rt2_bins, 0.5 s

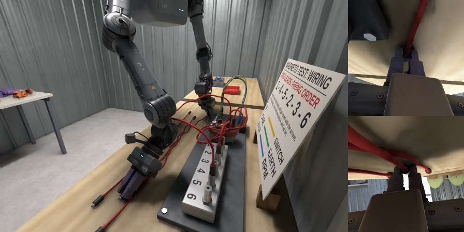R 387 -593 18, -6 -77 -64, 100 -8 0, 13. L 284 107 18, 1 53 -85, -100 2 0, 13. Base. Camera 721 -768 396, -59 71 -39, 77 64 -2

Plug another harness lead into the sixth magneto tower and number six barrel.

0 128 128 135 129 128 128 255 128 128 135 128 128 128 255 128 128 128
